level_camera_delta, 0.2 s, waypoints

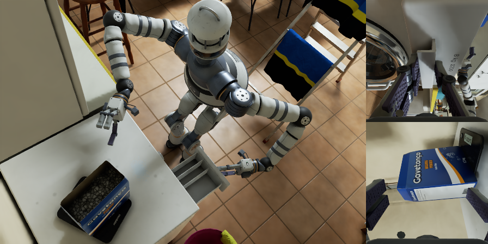R -143 976 453, -19 -1 -98, 11 99 -4, 120. L 334 1227 439, -99 -1 -17, 0 -100 1, 23. Camera 1982, 12 87 48, 99 -14 0

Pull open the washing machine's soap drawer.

R500500500500500500499 L500500501501500500519
